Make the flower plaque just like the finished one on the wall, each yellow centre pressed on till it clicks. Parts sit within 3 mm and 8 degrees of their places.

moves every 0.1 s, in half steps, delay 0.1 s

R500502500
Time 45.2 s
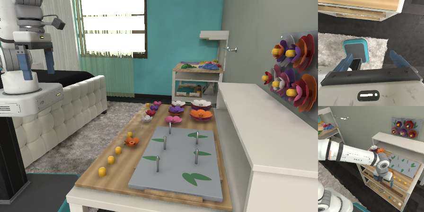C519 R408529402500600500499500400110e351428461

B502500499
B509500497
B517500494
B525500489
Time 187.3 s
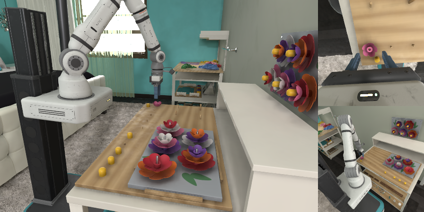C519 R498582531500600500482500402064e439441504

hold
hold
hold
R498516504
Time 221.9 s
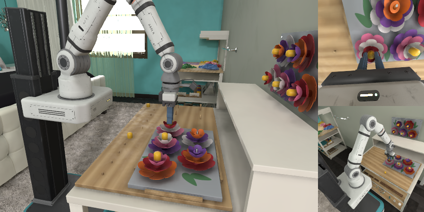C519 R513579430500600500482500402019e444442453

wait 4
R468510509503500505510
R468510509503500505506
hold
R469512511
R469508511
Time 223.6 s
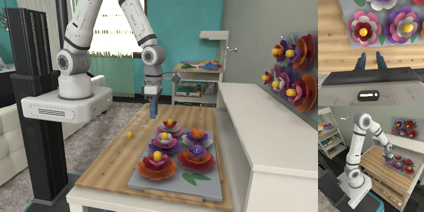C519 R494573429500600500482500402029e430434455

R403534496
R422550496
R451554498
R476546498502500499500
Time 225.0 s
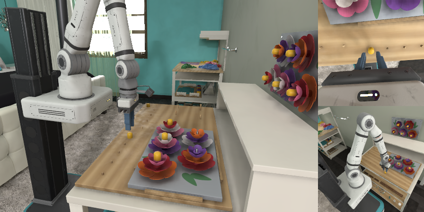C519 R472585428500600500482500402029e430436449

R496542498
R497538499
R496526500
hold
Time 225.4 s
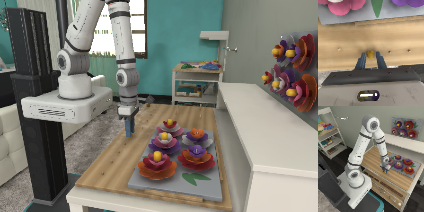C519 R472593428499600500482500402029e437440444

hold
R497500499502500499480
hold
hold
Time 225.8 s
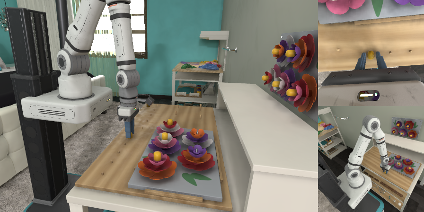C519 R472593428499600499482499402024e438441444

hold
hold
hold
R497482499
R496460498
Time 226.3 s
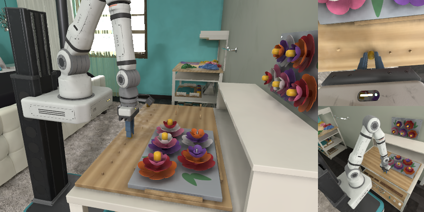C519 R472593428499600499482499402019e438441444

R496430498
R504414495
R531420487
R557438479
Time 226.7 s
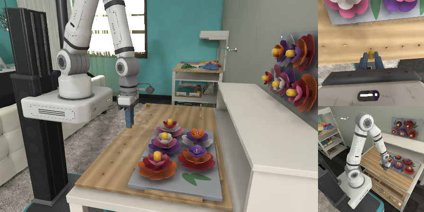C519 R473580428500600499482499402019e426433451

R577462474
R585480475504500500500
R586496476
R584504477504498502500
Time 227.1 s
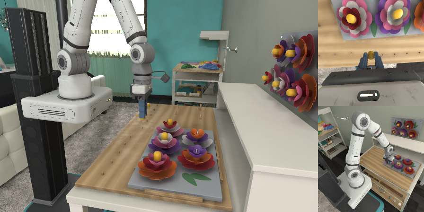C519 R489570423499600500482500402019e426433453

R580508479
R575512482502500503500
R570516485503500505500
R562522488506500506500
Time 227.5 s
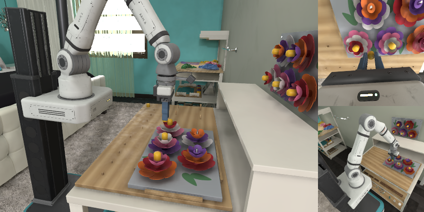C519 R511570417499600501482500402019e438440449

R555532492507500508500
R544542496505500509500
R515550503
R485554511506500510500
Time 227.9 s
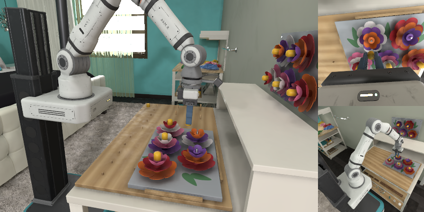C519 R531572412499600501482501402019e451450445

R462546517
R448540523
hold
hold
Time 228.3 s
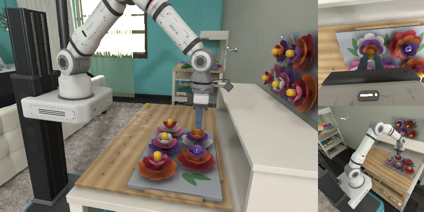C519 R538575410500600501482501402019e455454444

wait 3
R438534529
hold
R440532528
hold
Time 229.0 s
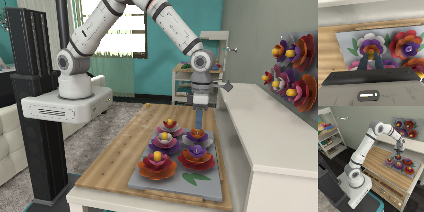C519 R537575410500600501482501402019e455454444

hold
R439536526
R438540524
R438542524
R439544526
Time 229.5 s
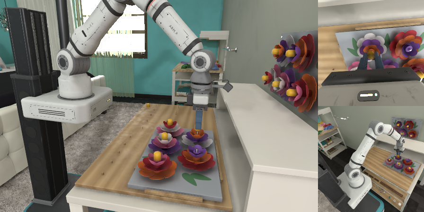C519 R537575410500600501482501402019e455454444

R439546526
R439546526
R439546526
R440546528
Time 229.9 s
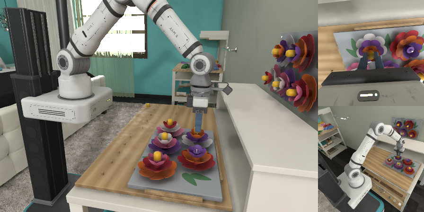C519 R537578410500600501482501402019e456455443

R438548529
R437548527
R439536526
hold
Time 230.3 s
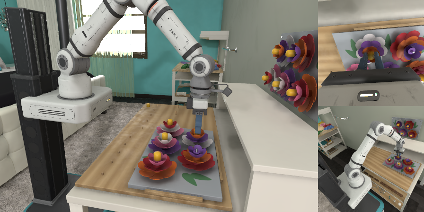C519 R537579410501600500482500402019e457456443

hold
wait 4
R437534527
R437532527
hold
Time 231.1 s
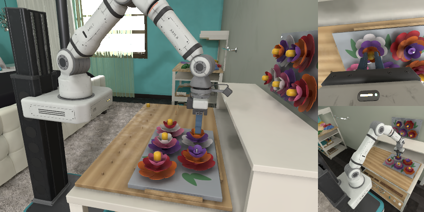C519 R537579410500600500482500402019e456456443

hold
R437534527
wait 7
R439534526508500514510
R437534527508500514506
hold
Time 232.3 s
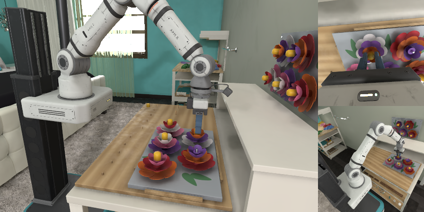C519 R538579410500600500482500402025e456456443

hold
hold
hold
R439530526
R439508526
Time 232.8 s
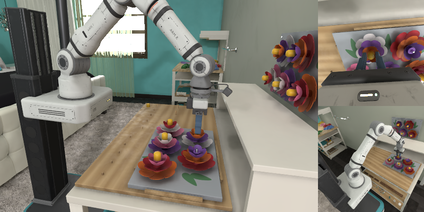C519 R537579410500600500482500402025e456456443

R438486533
R426482563507500512500
R412492596504500511504
R407504615
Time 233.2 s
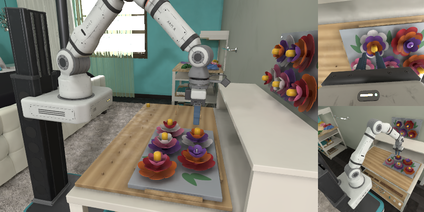C519 R535571415500600501482501402025e453451446

R406512618504500511500
R409516614
R411516613503500510500
R412516612502500508500
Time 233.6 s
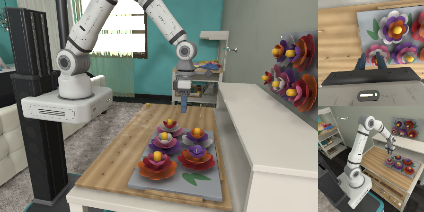C519 R526568437500600500482500402029e445442457

R416516610
R419512608502500508500
R422510609501500506500
R425508607
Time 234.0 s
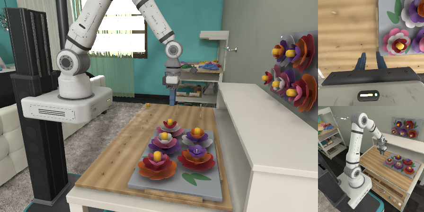C519 R515568459500600500482500402029e438436468

R429508605
R432508603500500504500
R435506604
R439502606
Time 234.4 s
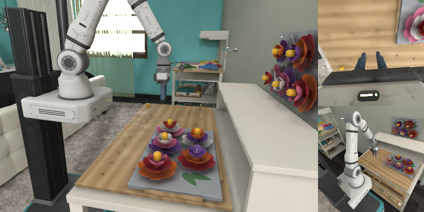C519 R505568481501600500482500402029e432433477

R442502607501500502500
R447502609
R450504607500500500500
R452514606
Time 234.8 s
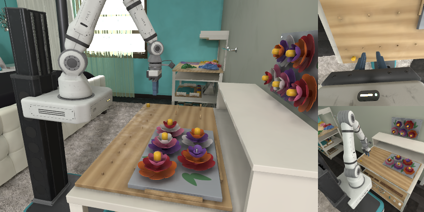C519 R495568503501600501482501402029e427431486

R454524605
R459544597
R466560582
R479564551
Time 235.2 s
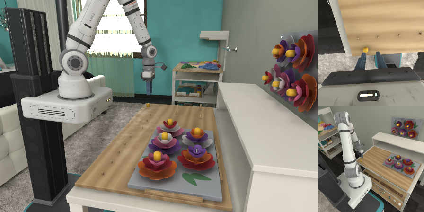C519 R486575522500600501482501402029e428433496

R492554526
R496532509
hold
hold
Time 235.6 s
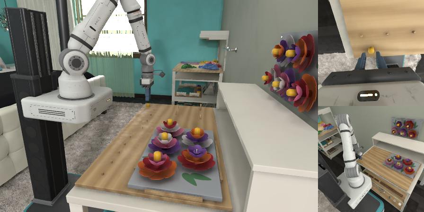C519 R484584527500600501483501402029e435439504

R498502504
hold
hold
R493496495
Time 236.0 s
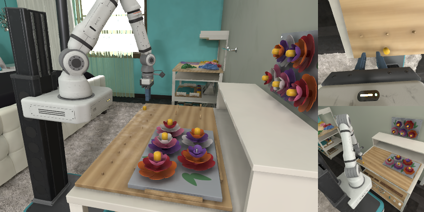C519 R484584527500600501482501402029e435439504

R489490481497502499500
R488494470
R487508469
R488514479
